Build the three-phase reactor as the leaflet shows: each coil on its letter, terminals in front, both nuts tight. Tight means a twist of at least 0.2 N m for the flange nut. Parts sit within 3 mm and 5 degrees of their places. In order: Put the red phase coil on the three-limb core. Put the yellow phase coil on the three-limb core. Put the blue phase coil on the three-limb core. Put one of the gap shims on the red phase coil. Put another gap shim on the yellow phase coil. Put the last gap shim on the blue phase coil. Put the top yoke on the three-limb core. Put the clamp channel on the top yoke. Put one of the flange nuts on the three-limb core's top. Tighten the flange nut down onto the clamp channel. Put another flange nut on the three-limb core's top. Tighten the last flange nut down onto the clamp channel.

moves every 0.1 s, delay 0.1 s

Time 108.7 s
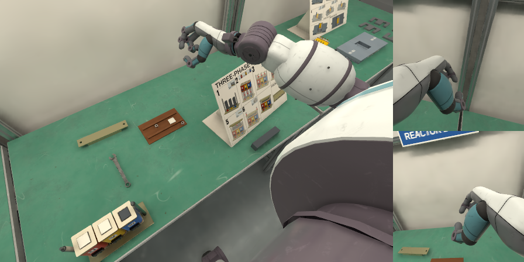C556 R486597395426567499469468590017t524532633i526584635m509554593e633599318 L307589302512567573584532456018t524469634i525414635m508446593e356541142

L495498501500499501500
hold
L500499500
hold
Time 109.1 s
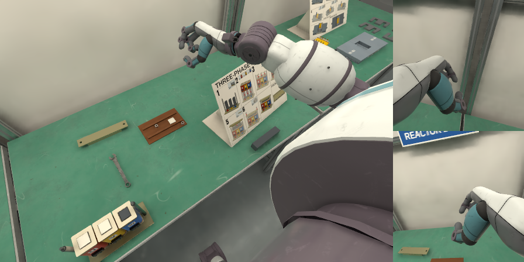C556 R486597395426567499469468590017t524532633i526584635m509554593e633599318 L303587303511567573584532457018t524469634i525414635m508446593e355541144

hold
B497502500
B491507500
B482514500
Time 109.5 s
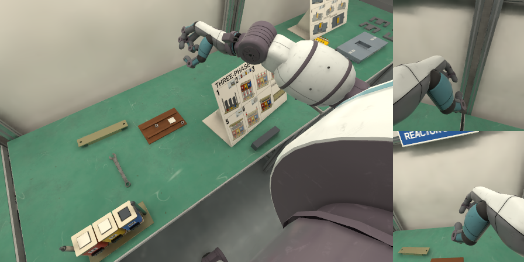C556 R486598395426567498469468590017t524532633i526584635m509554593e633599317 L303587303511568573584532457018t524469634i525414635m508446593e355541144

B473521500
B466526500
B461530500
B458532500
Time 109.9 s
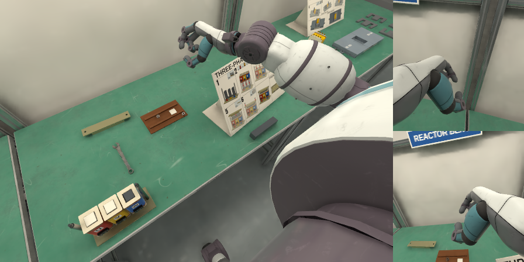C556 R486597395426567498469468590017t524532633i526584635m509554593e633599320 L303587303511567573584533457018t524469634i525414635m508446593e355541147

B456534500
B456534500
B457533500
B460530500
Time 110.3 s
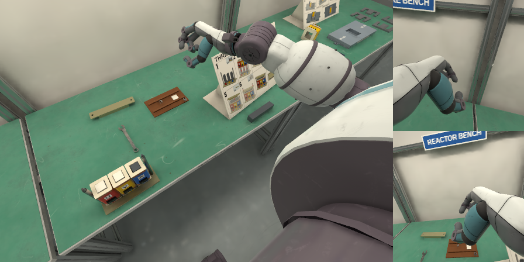C556 R486597395426567498469468590017t524532633i526584635m509554593e633599321 L303587303511567573584533457018t524469634i525414635m508446593e355541147

B465527500
B472522500
B479516500
B487510500
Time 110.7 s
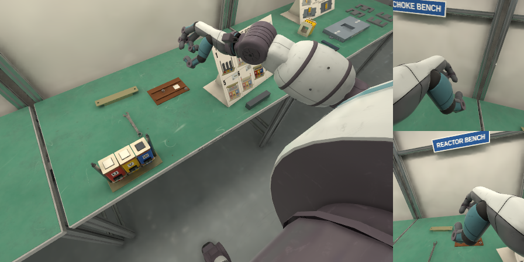C556 R486597395426567499469468590017t524532633i526584635m509554593e632599320 L303587303511567573584533458018t524469634i525414635m508446593e355541147

hold
hold
hold
hold
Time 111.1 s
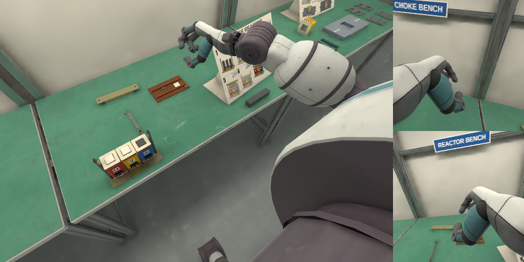C556 R486597395426567499469468590017t524532633i526584635m509554593e632599318 L303587303511567573584533457018t524469634i525414635m508446593e355541144

hold
hold
hold
hold
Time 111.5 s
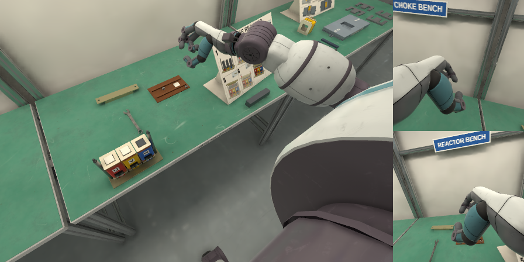C556 R486597395426567499469468590017t524532633i526584635m509554593e633599318 L303587303511567573584533457018t524469634i525414635m508446593e355541145

hold
hold
R499507505500501500500t500498500i499502500
R498515511500502499500
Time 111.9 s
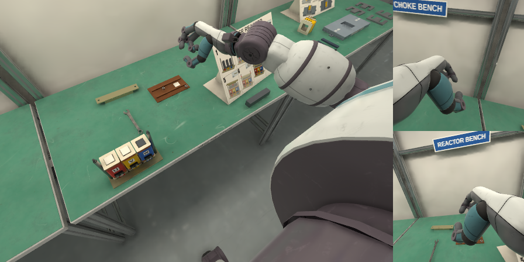C556 R486598395426567499469468590017t524532633i526585635m509554593e633599318 L303587303511567573584533457018t524469634i525414635m508446593e355541144

R496524516500506496500
R494530520500511493500
R493535523499517490500
R492536524497523487500
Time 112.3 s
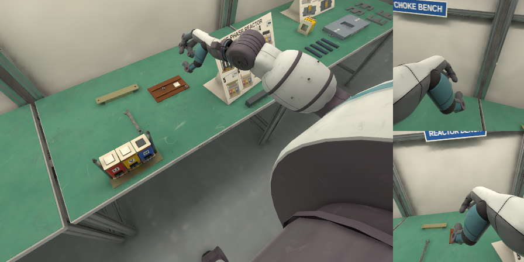C556 R485609403431572507478471593020t524530633i525586635m509554593e625608318 L303587303511567573584533457018t524469634i525414635m508446593e355541144

R491536524496527485500
R490537525495528484500e434536512
R490537526493528484500e432527517
R490537527492529485500e429520520
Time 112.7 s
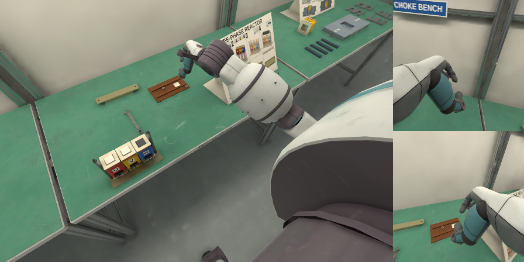C556 R482626415453586523510479597020t524530633i525586635m509554593e601627319 L303587303511567573584533457018t524469634i525414635m508446593e355541144

R490538527490529486500
R491538527489528486500
R491538526488527487500
R491539526487528489500
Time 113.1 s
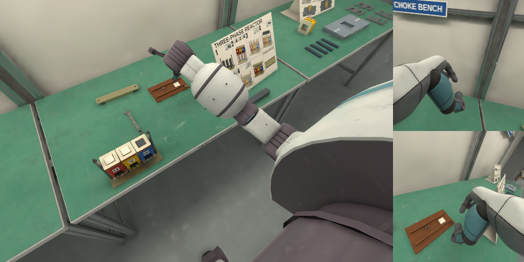C556 R479643427480596521546490588020t524530633i525586635m509554593e571633326 L303587303511567573584533457018t524469634i525414635m508446593e355541144

R492539527487528491500e431488522
R493539526487525493500e437482522
R495538522489520495500e448481518
R496535518492515497500
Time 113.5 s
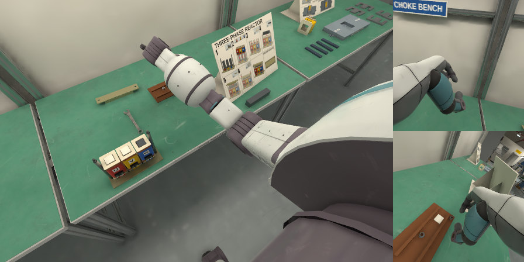C556 R477661438496600505575499566020t524530633i525586635m509554593e542629335 L303587303511567573584533457018t524469634i525414635m508446593e355541144

R498530513496508498500
R499522508499503499500
R500512503
R500503501
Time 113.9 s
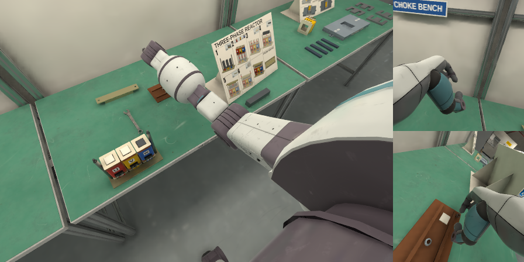C556 R476673442499600499582501558020t524530633i525586635m509554593e529624338 L303587303511567573584533457018t524469634i525414635m508446593e355541144

hold
hold
R495504508499502501500
R491508515498503501500
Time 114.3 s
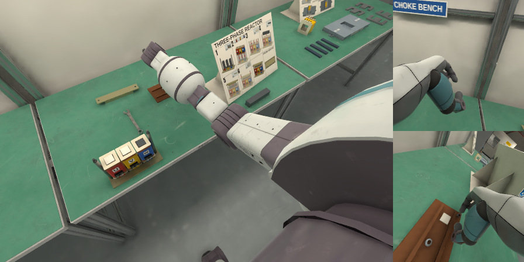C556 R475673443499600500582501558020t524530633i525586635m509554593e529624338 L303587303511567573584533457018t524469634i525414635m508446593e355541144

R490512515498503502500
R493515511499503502500
R496513506
R499509502
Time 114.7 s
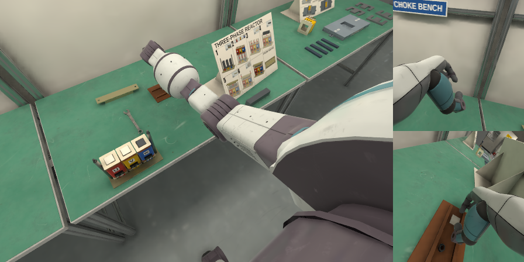C556 R472679448496600497584505554020t524530633i525586635m509554593e521618342 L303587303511567573584532457018t524469634i525414635m508446593e355541144

R500506501
R500504500
R500503500
R500504500
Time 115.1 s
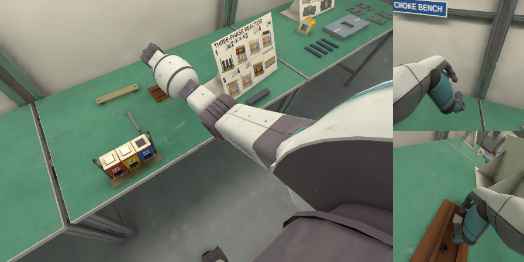C556 R471681449496600497584505554020t524530633i525586635m509554593e519617342 L303587303511567573584533457018t524469634i525414635m508446593e355541144

R500503500
R500502500
hold
R500501500t500503500i500497500
Rt500505500i501495500
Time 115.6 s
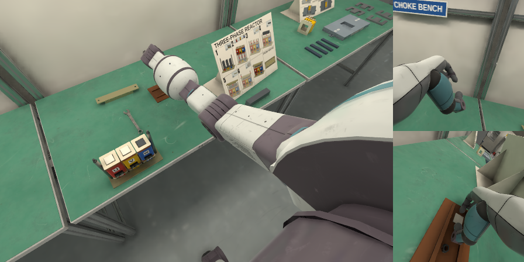C556 R471682449496600497584505554020t524530633i525586635m509554593e519617342 L303587303511567573584533457018t524469634i525414635m508446593e355541144

hold
Ri501496500
Ri500496500
Rt500501500i500496500
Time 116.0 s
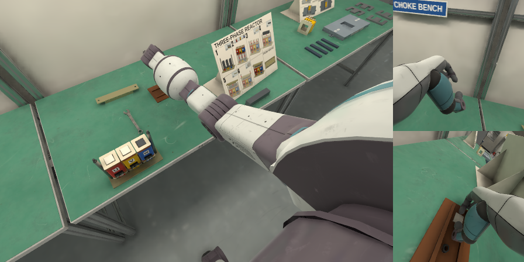C556 R471682449496600497584505554013t524535633i526581635m509554593e519617342 L303587303511567573584533457018t524469634i525414635m508446593e355541144

Ri500499500
Rt500500499m500500499
Rt500502499i500498499m500499496
hold
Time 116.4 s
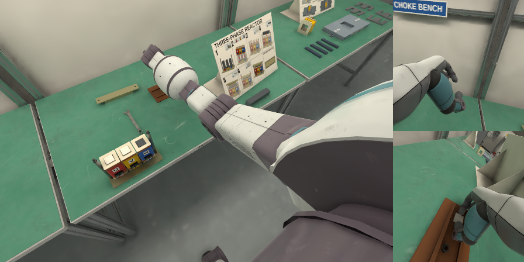C556 R471682449496600497584505554011t524535633i526579635m509554593e519617342 L303587303511567573584533457018t524469634i525414635m508446593e355541144

Rt500503499i500497499m500500496
Rm500500496
Rm500500496
Rm500500496
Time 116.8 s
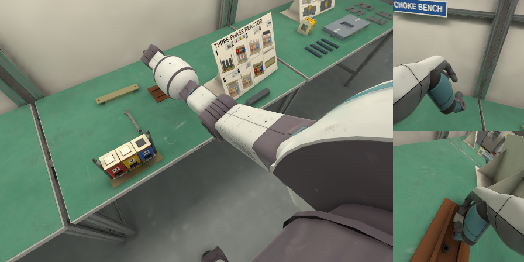C556 R471682449496600497584505554011t524535633i526579635m509554588e519617342 L303587303511567573584533457018t524469634i525414635m508446593e355541144

Rm500500496
R500498500
R500494500m500501497
R500488500
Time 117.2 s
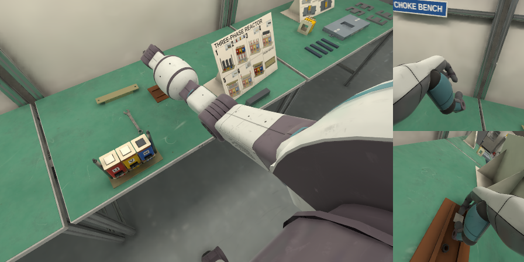C556 R471682449496600497584505554011t524535633i526579635m509554583e519617342 L303587303511567573584533457018t524469634i525414635m508446593e355541144

R500483498
R498477491499499500500
R496471482499496500500
R493466472500492500500e522517490
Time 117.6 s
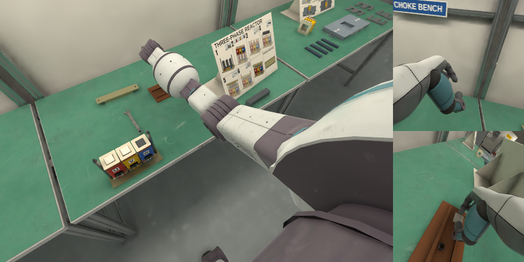C556 R471675447496600497584505554011t524535633i526579635m509555581e521618341 L303587303511567573584533457018t524469634i525414635m508446593e355541144

R491465462500488500500
R490466456499483499500
R489468453499479499500
R489470452499477499500
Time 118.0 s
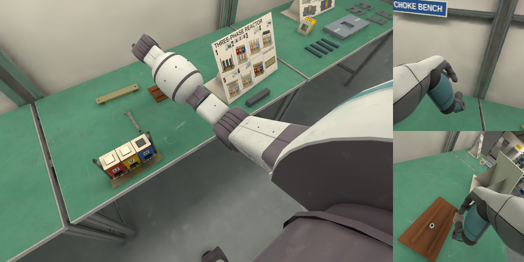C556 R468659432497600498573504568011t524535633i526579635m509555581e532627336 L303587303511567573584533457018t524469634i525414635m508446593e355541144

R488472450499476500500e530511490
R488473449499475500500
R488474449499476500500
R488475448499476500500
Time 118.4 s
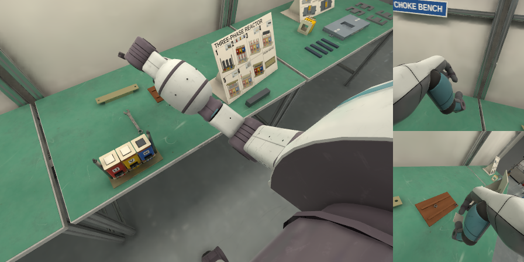C556 R463646411498600499544502590011t524535633i526579635m509555581e545632331 L303587303511567573584533457018t524469634i525414635m508446593e355541144

R487475448499476500500
R487477448499476499500e516501498
R487478447499476500500e514500499
R488481446499475500500
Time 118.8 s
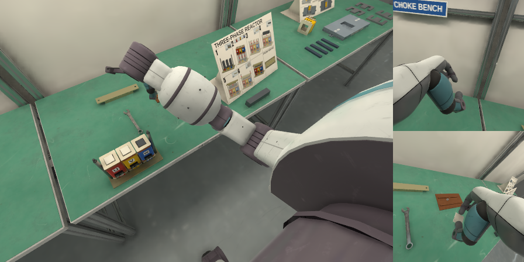C556 R458635388500600500510500599011t524535633i526579635m509555581e553634329 L303587303511567573584533457018t524469634i525414635m508446593e355541144

R488484445499475500500
R486488444499476500500
R486496443499476500500
R487508446499478500500e511506490
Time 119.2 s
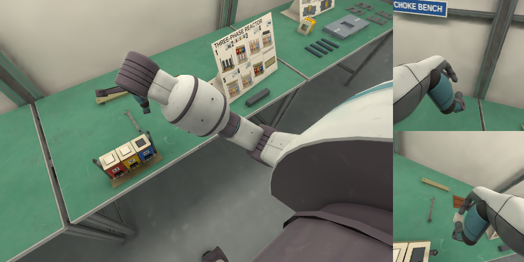C556 R453628364500600501474499597011t524535633i526579635m509555581e557635327 L303587303511567573584533457018t524469634i525414635m508446593e355541144

R489522452498481501500e516508486
R491533463498486501500e519509482
R495539477499491501500
R497534488499495501500
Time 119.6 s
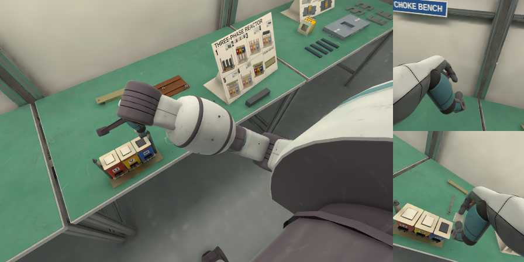C556 R449636344500600501448499586011t524535633i526579635m509555581e563638321 L303587303511567573584532457018t524469634i525414635m508446593e355541144

R499527495
R499516499500499500500
R499508500500499500500
R500502500
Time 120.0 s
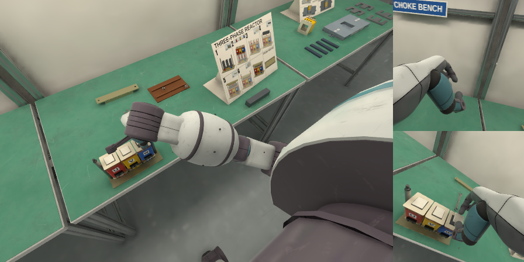C556 R448648341500600500444500583011t524535633i526579635m509555581e569640316 L303587303511567573584533457018t524469634i525414635m508446593e355541144

hold
hold
R500502500
R500504500
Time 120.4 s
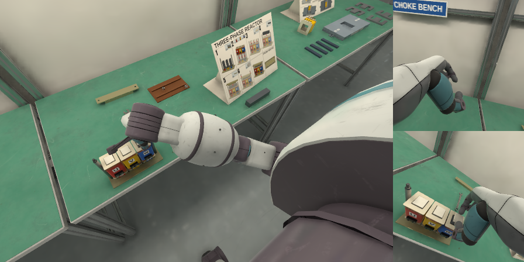C556 R448648341500600500444500583011t524535633i526579635m509555581e569640316 L303587303511567573584533457018t524469634i525414635m508446593e355541144

R500505500
R500505500
R500506500
R500506500
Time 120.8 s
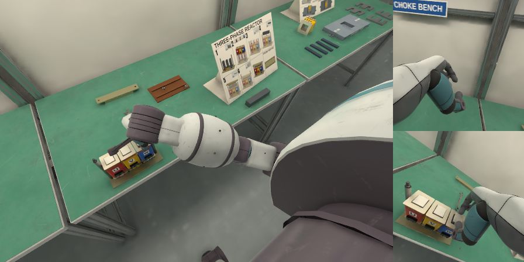C556 R448650341500600500444500583011t524535633i526579635m509555581e570640316 L303587303511567573584533457018t524469634i525414635m508446593e355541144

R500505500
R500504501
R500503501
hold
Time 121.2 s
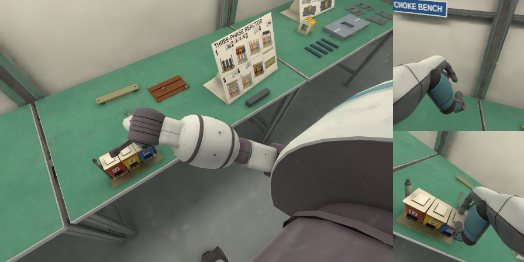C556 R448652341500600500444500583011t524535633i526579635m509555581e570641315 L303587303511567573584533457018t524469634i525414635m508446593e355541144

R500500500
hold
hold
hold
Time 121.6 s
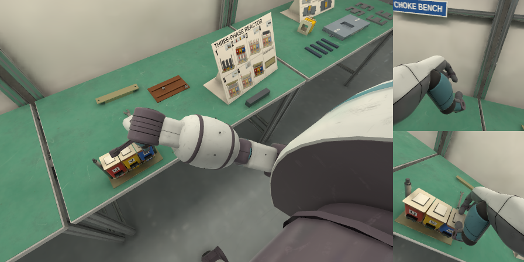C556 R448652341500600500444500583012t524535633i526579635m509555581e571641315 L303587303511567573584533457018t524469634i525414635m508446593e355541144

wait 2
Rt500502499i500498499
Rt500501500i500499500
Rt500499500i500501500
hold
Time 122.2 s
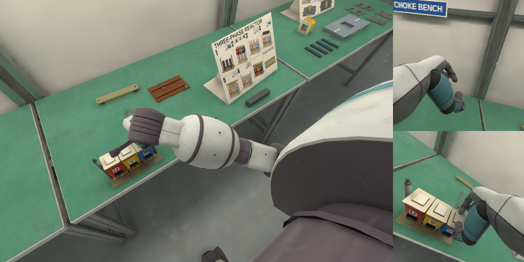C556 R448652341500600500444500583012t524535633i526579635m509555581e570641315 L303587303511567573584533457018t524469634i525414635m508446593e355541144

Rt500498500i500502500
Rt500498500i500502500
Rt500496500i499505500
Rt500497500i499505500
hold
